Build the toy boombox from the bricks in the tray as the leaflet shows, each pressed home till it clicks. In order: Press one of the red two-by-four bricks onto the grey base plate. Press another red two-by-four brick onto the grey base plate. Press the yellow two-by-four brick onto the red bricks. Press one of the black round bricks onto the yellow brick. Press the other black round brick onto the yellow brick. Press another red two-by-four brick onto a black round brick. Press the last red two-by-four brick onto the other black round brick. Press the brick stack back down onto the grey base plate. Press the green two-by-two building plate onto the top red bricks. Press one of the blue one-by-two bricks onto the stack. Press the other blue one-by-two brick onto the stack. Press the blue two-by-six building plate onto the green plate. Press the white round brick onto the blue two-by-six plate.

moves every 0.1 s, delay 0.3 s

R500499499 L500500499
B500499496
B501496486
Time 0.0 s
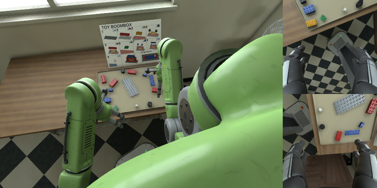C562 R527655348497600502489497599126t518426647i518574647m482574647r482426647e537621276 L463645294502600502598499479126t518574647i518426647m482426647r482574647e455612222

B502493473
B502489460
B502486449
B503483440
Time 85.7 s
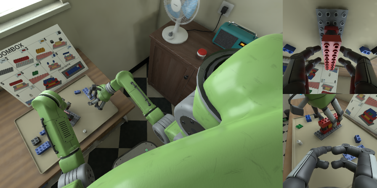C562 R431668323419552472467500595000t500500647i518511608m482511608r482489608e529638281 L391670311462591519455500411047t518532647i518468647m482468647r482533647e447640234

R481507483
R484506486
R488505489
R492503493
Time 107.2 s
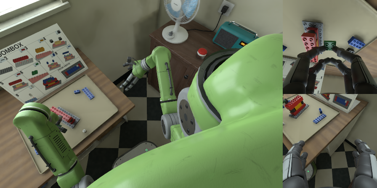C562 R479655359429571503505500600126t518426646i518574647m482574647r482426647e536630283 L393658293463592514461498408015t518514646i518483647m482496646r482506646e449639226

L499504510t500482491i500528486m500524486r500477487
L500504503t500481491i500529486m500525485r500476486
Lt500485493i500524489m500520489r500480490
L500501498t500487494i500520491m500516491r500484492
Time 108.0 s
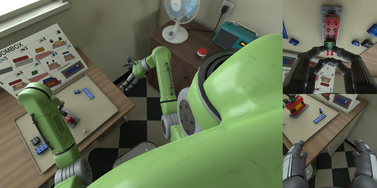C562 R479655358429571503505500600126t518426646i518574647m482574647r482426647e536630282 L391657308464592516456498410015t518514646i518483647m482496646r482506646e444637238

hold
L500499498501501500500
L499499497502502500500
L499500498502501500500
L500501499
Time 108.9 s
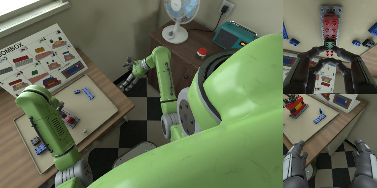C562 R479655358429571503505500600126t518426646i518574647m482574647r482426647e536630283 L391658308465592519454500411015t518513646i518483647m482496646r482506646e444638237

hold
Lt500486494i500522490m500518490r500482491
hold
Lt500487495i500520492m500517492r500484492
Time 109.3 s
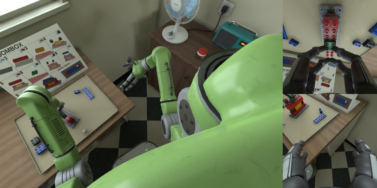C562 R479655358429571503505500600126t518426646i518574647m482574647r482426647e536630282 L391658308465592519454500411015t518513646i518483647m482496646r482506646e444638236

hold
Lm500517491
L501501499
L501504499501501500500
L501508499t500486494i500522491m500519490r500482491
L501512499t500483492i500526488m500522487r500478488
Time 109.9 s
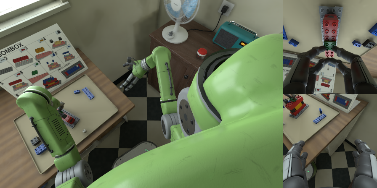C562 R479655358429571503505500600126t518426646i518574647m482574647r482426647e536630283 L391658308465592519454500411015t518513647i518483647m482496646r482506646e444638236

L501513499t500481490i500529485m500525484r500475485
L500513499t500478488i500532483m500529481r500472482
Lt501475487i500535481m500531479r500469480
Lt501472486i500538478m500534476r500466477
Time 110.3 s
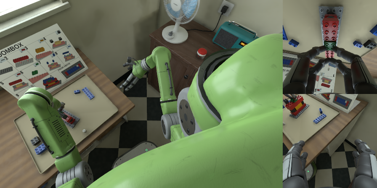C562 R479655359429571503505500600126t518426646i518574647m482574647r482426647e535630283 L390660308464591520453501412015t518514647i518483647m482496646r482506646e444639236

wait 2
L500507498t500476487i500535480m500530479r500470480
L500503498t500489494i500519491m500511491r500488492
L501500498500500500500t500505500i500499499m500488500r500511500
L501497498t500510500i500492500m500479501r500519501
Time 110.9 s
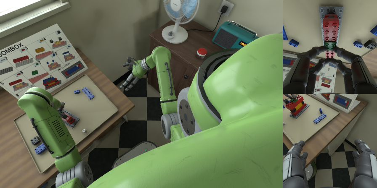C562 R479655359429571503505500600126t518426646i518574647m482574647r482426647e535630283 L390660309465591520453501412015t518514646i518483647m482496646r482506645e444639236

L500493498t501512501i500490501
L500490498
L498489497500501500500t500502500i500497500
L495490495500505500500
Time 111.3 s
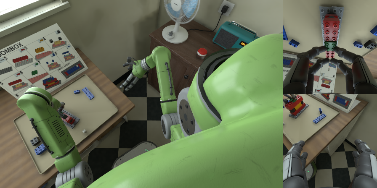C562 R479655358429571503505500600126t518426646i518574647m482574647r482426647e536630282 L391659308465592520453501412020t518518646i518482646m482487645r482513645e445638235

L492494493500513500500
L491498491500520501500
R500499499 L490500489500524501500
L490502489500525500500
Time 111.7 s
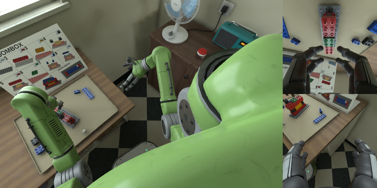C562 R479655358429571503505500600126t518426646i518574647m482574647r482426647e535630282 L390655307466592521450501413035t518526646i518475647m482475646r482525646e444637236

L490503490500525500500
L490503490500525501500
L491503490500524501500
L492504490500524501500
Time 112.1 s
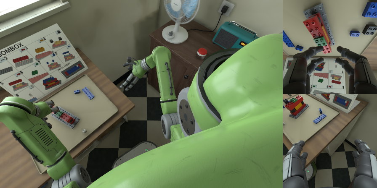C562 R479655358429571503505500600126t518426646i518574647m482574647r482426647e536630283 L386655304473591530427501432034t518525646i518475646m482475646r482525646e443638232

L491504490500525500500
L491505489500525500500
L491505489500525501500
L492505489500525501500
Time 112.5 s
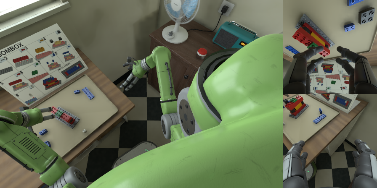C562 R479655359429571503505500600126t518426646i518574647m482574647r482426647e536630283 L382657299487591539405500468034t518525646i518475646m482475646r482525646e440637230

L493506489500525500500
L492507490500524501500
L492508490500524501500
L493508490500525500500
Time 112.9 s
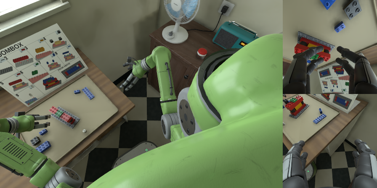C562 R479655359429571503505500600126t518426646i518574647m482574647r482426647e536630283 L379659295502591541400500506034t518525646i518475646m482475646r482525646e435635231

L494509490501525501500
L495511491501525501500
L496512492500524501500
L498513494500521501500
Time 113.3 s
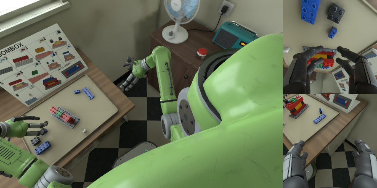C562 R479655359429571503505500600126t518426646i518574647m482574647r482426647e536630283 L376663291517591537409500542034t518525646i518475646m482475646r482525646e428632232

L499512497500513500500
L500509498
L501504499500500501500
hold
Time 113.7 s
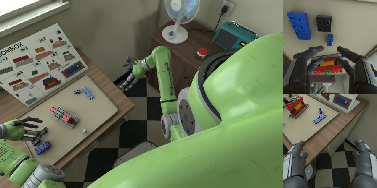C562 R480655359429571503505500600126t518426646i518574647m482574647r482426647e536630283 L374669287529591530430499571034t518525646i518475646m482475646r482525646e423628234

hold
hold
hold
L500502500t500496500i500505500m500505500r500496500
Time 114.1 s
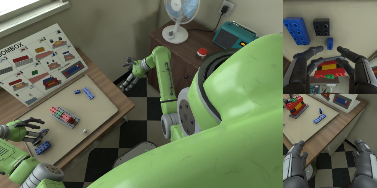C562 R480655358429571503505500600126t518426646i518574647m482574647r482426647e536630283 L374671287530591529433499574034t518525646i518475646m482475646r482525646e423629234

L500505500
L501506499499500499500t500496500r500496500
L502505499t500496500i500505500m500505500r500496500
L501504500t500496500r500496500
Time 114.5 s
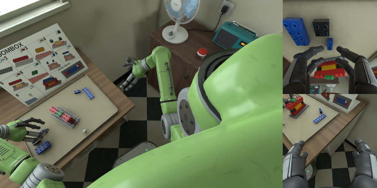C562 R480655359429571503505500600126t518426646i518574647m482574647r482426647e536630283 L374672287529591529433498574030t518523646i518477646m482477646r482523646e423629234

L500503500t500496500i500505500m500505500r500496500
Lt500496500i500505500m500505500r500496500
L501501499t500496500i500505500m500505500r500496500
Lt500496500i500505500m500505500r500496500
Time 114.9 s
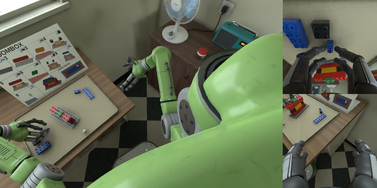C562 R480655359429571503505500600126t518426646i518574647m482574647r482426647e536630283 L374674287530591528432500574021t518519646i518482646m482482646r482519646e423629234

Lt500501500i500499500m500505500r500496500
Li500499500m500505500r500496500
Lm500505500r500496500
Lm500505500r500496500
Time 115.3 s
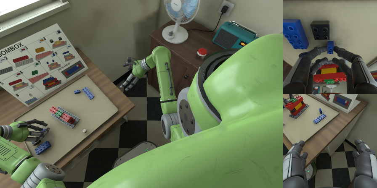C562 R480655358429571503505500600126t518426646i518574647m482574647r482426647e536630283 L374675287530591528432500574013t518515647i518486647m482487646r482514646e423630234

Lm500504500r500496500
Lr500496500
Lr500495500
Lt500495498i500509497m500508496r500493497
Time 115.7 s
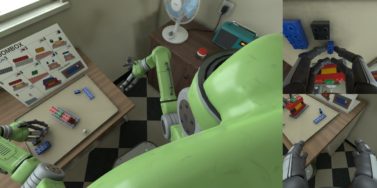C562 R480655358429571503505500600126t518426646i518574647m482574647r482426647e536630283 L374675287530591528432500574015t518517646i518485647m482494647r482509646e423630234

Lt500484493i500523489m500523487r500479488
Lt500499500i500503499m500504498r500496498
L501498500t500490496i500515493m500517491r500483492
Lt500480491i500528485m500530481r500470482
Lt500474486i500535478m500536474r500464475
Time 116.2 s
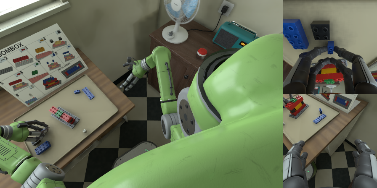C562 R480655359429571503505500600126t518426646i518574647m482574647r482426647e536630283 L374675287530591528432500574011t518515646i518488646m482495646r482506646e423630234

Li500534479
hold
L501497499
L501492500
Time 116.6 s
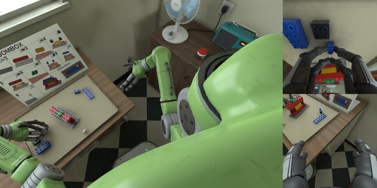C562 R480655358429571503505500600126t518426646i518574647m482574647r482426647e536630283 L374675287530591528432500574009t518514646i518489646m482496646r482505646e423630234

L504483505500498500500
L509473515500493500500
L515468526501489501500
L520469535501485501500
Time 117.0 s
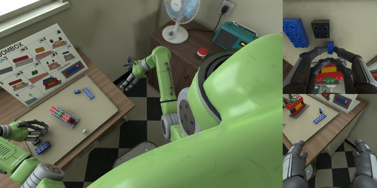C562 R480655358429571503505500600126t518426646i518574647m482574647r482426647e536630283 L374673287530591528432500574009t518514645i518489646m482496646r482505646e423629234

L522474538501484500500
L520479537502485500500
L517486531502488500500
L513495522501491500500
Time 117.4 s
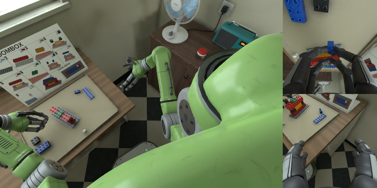C562 R480655359429571503505500600126t518426646i518574647m482574647r482426647e536630283 L380661298524591533422498562009t518513645i518489646m482496646r482505646e425629237

L508501513501495500500
L504503505
L501504500
L500502499
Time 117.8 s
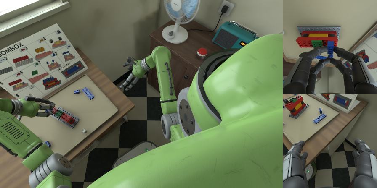C562 R479655358429571503505500600126t518426646i518574647m482574647r482426647e536630282 L386655312517591538411497546009t518513645i518489646m482496646r482505646e428630241

hold
hold
hold
hold
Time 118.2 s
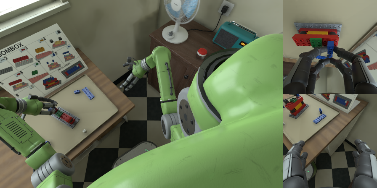C562 R480655358429571503505500600126t518426646i518574647m482574647r482426647e536630283 L387657314516591539411497545009t518513645i518489646m482496646r482505646e429631241

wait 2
L500500499499500499500
L500502499
L500502499499499499500
L501502499
L501501499
L501501499
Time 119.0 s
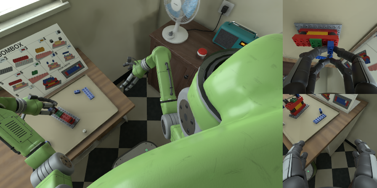C562 R480655358429571503505500600126t518426646i518574647m482574647r482426647e536630282 L387658314517591538411498545009t518513645i518489646m482496646r482505646e428631242

L501501499
L501501499
hold
L500500499
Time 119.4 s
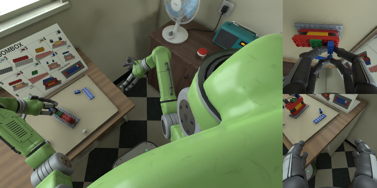C562 R480655358429571503505500600126t518426646i518574647m482574647r482426647e536630282 L387658314517591538410499544009t518513645i518489646m482496646r482505646e428631242

hold
hold
hold
L500499500500501499500
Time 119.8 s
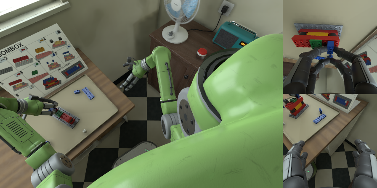C562 R479655358429571503505500600126t518426646i518574647m482574647r482426647e536630282 L387659314517591538410499544009t518513645i518488646m482496646r482505646e429631242

L499500500
L500500500501501500500
L501501499
L501504499500500500500
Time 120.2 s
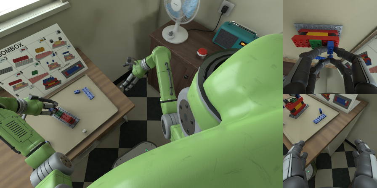C562 R479655358429571503505500600126t518426646i518574647m482574647r482426647e536630283 L387659314519591537411500545009t518513645i518488646m482496646r482505646e428631242

L501507499
L501509499
L501511499
hold
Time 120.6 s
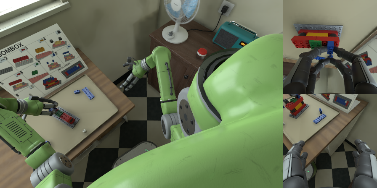C562 R479655359429571503505500600126t518426646i518574647m482574647r482426647e536630283 L387660314518591538411499546009t518513645i518489645m482496646r482505646e428631242

hold
hold
L501506499t500488495i500519492m500520490r500480490
L501502498t500501500i500501500m500501500r500499500
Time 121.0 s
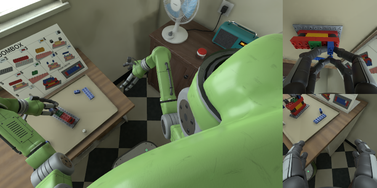C562 R479655359429571503505500600126t518426646i518574647m482574647r482426647e535630283 L386660315518591538411498546008t518513645i518489645m482496646r482505646e427631242

L501500499t500501500i500499500m500499500r500501500
L500498499t500501500i500499500m500499499r500501499
L501494499t500501500i500499500m500499499r500501499
L502490500t500502500i500499500m500498500r500502500
